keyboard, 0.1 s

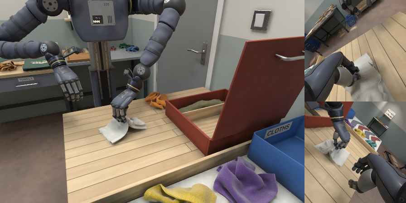R -321 353 728, 12 99 0, 68 -9 -73, 28, tips 15 25 124, 21 68 126, 4 68 125, -13 69 121, -28 70 109. L -134 445 694, -1 100 -1, 79 1 61, 0, tips 15 -37 125, 22 -50 126, 4 -50 125, -13 -47 122, -27 -49 109. Base. Camera 1304, 0 46 89, 100 -1 0

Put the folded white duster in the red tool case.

R> x1 L> r10
